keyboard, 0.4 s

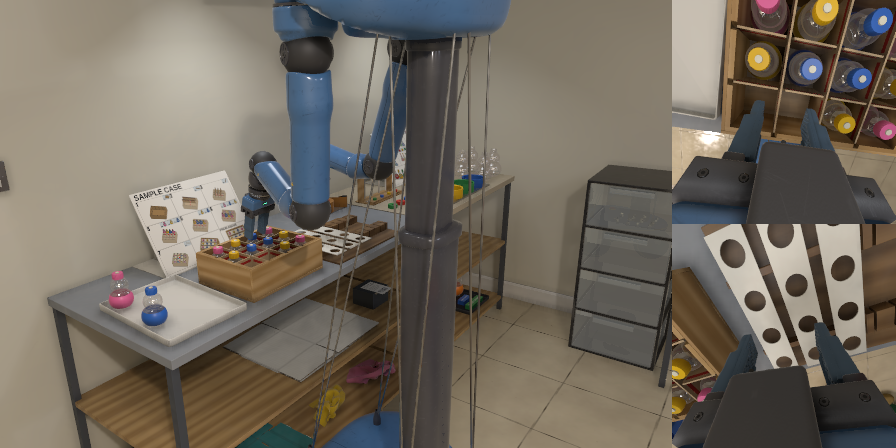R -92 589 1947, 0 100 0, 74 0 68, 68. L -260 555 1616, -19 97 16, 61 -1 79, 44. Base. Camera 740, -1 32 95, 100 3 0

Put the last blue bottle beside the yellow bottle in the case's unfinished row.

L> a71 r1 s66
